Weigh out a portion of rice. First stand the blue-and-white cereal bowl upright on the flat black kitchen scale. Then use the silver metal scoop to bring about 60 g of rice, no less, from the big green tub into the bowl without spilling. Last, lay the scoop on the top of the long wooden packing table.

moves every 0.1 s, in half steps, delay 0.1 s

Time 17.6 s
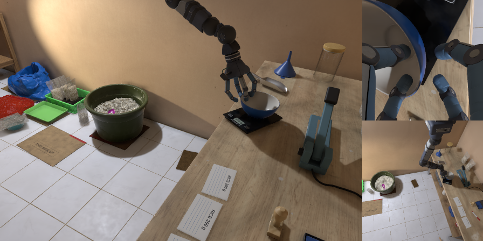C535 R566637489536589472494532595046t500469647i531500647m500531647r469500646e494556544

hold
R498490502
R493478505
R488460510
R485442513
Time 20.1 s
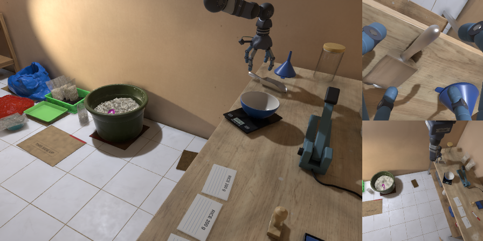C535 R599634567507600502572493569114t500435647i564500647m500564647r435500647e533557539

R501504513500496502500
hold
hold
hold
R501504496
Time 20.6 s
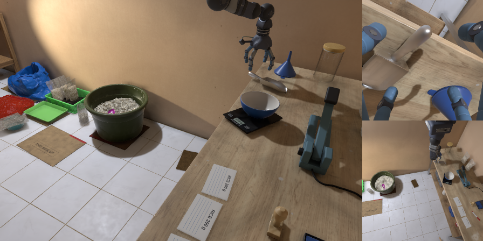C535 R599634569506600502570494571114t500435647i564500647m500564647r435500647e536556541

R499510494499500504500
R499518487498498508500
R501526486498498510500
R499532484498500510500
R499532484502500511500
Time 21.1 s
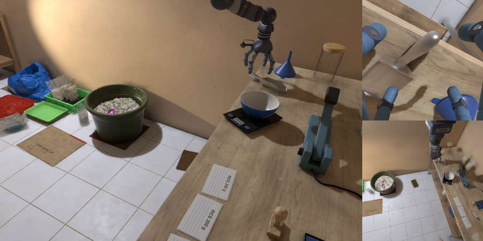C535 R599639566500600501570499572114t500435647i564500647m500564647r435500647e540555541

R499532487506498510500
R500530492508500508500
R500524498507500506500
R500518498505500503500
R500512500504500501500
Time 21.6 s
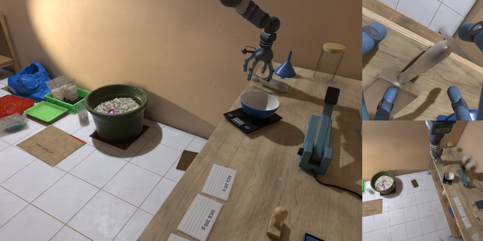C535 R599647564493600506570500572114t500435647i564500647m500564647r435500647e549551540

hold
R500502500502500500500
R500502500
hold
hold
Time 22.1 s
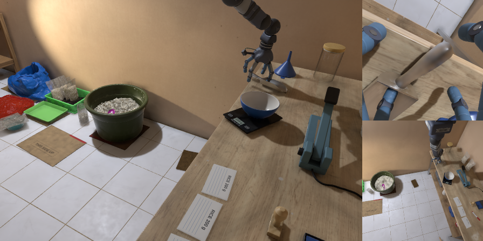C535 R599648564493599508570499572114t500435647i564500647m500564647r435500647e550550540

Rt500504500i499500500m500499500r502500500
Rt500507500i496500500m500496500r505500500
hold
Rt500503500i496500500m500496500r505500500
Ri496500500m500496500r505500500
Ri496500500m500495500r505500500
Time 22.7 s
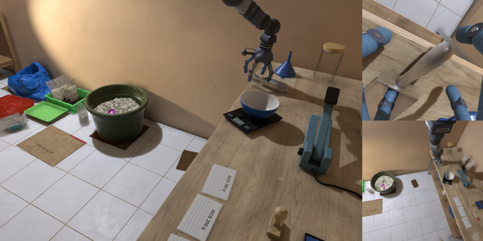C535 R599648564493599508570500572103t500441647i560500647m500560647r440500646e550551540

Rt500501500i496500500m500495500r505500500
Rt500503500i496500500m500495500r505500501
Ri495500500m500495500r505500501
Rt500503500i495500500m500495500r505500500
Rt500504500i495500500m500495500r505500500
